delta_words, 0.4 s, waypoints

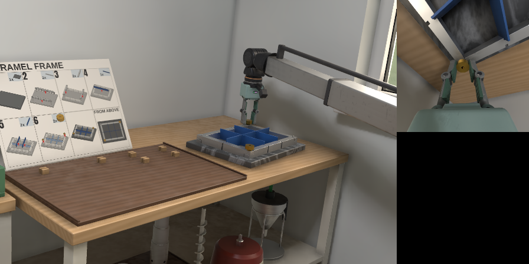R 227 457 1928, 0 100 2, -93 1 -37, 26. Base. Camera 521, 2 26 97, 100 -9 0

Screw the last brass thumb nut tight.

R right 0 cw 54 tipleft 1 close 26 B500500500
